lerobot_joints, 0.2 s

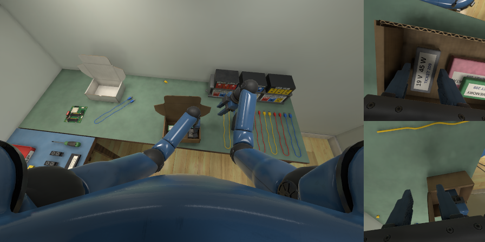R joints 13 21 87 25 -111 -92, 550 -233 169, 2 40 -92, -100 4 0, 45. L joints -35 21 66 0 -87 32, 473 -62 35, 0 0 -100, 5 100 0, 52. Torso joints 774. Base. Head 0 62. Camera 96 -1 880, 47 0 -88, 0 -100 0
{"right_j1.pos": 12.9, "right_j2.pos": 20.8, "right_j3.pos": 87.1, "right_j4.pos": 24.9, "right_j5.pos": -110.5, "right_j6.pos": -92.2, "right_grip.pos": 48, "left_j1.pos": -35.2, "left_j2.pos": 21.2, "left_j3.pos": 65.6, "left_j4.pos": 0.1, "left_j5.pos": -86.9, "left_j6.pos": 32.4, "left_grip.pos": 55, "t1.pos": 773.5, "forward.pos": 0.0, "left.pos": 0.0, "turn_left.pos": 0.0, "pan.pos": 0.0, "tilt.pos": 61.9}

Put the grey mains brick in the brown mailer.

{"right_j1.pos": 9.7, "right_j2.pos": 19.9, "right_j3.pos": 89.2, "right_j4.pos": 25.4, "right_j5.pos": -110.2, "right_j6.pos": -88.5, "right_grip.pos": 48, "left_j1.pos": -35.3, "left_j2.pos": 20.7, "left_j3.pos": 74.5, "left_j4.pos": 0.1, "left_j5.pos": -95.4, "left_j6.pos": 32.6, "left_grip.pos": 55, "t1.pos": 773.6, "forward.pos": -0.1, "left.pos": -0.1, "turn_left.pos": 0.0, "pan.pos": 0.0, "tilt.pos": 61.9}
